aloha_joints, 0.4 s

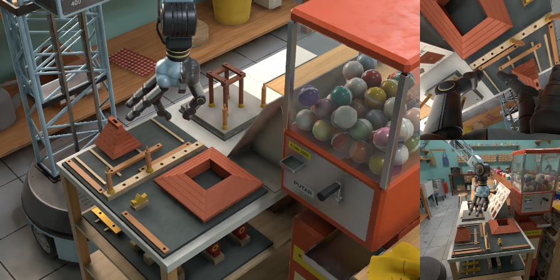R joints -18 49 -40 97 34 49 91, 739 -126 1015, -4 -5 -100, -60 -80 7, 28, tips 0 -27 176, 30 125 157, 0 24 178, -30 125 157. Torso joints 623. Camera 1872 -1013 2041, -59 52 -62, 68 74 -2
[-0.320, 0.850, -0.696, 1.694, 0.599, 0.863, 1.593, 0.18, 0.000, -0.027, 0.176, 0.030, 0.125, 0.157, 0.000, 0.024, 0.178, -0.030, 0.125, 0.157, 0.623]

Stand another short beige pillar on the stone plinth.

[-0.181, 0.909, -0.715, 1.627, 0.640, 0.891, 1.616, 0.18, 0.000, -0.027, 0.175, 0.030, 0.125, 0.156, 0.000, 0.024, 0.178, -0.030, 0.125, 0.157, 0.620]
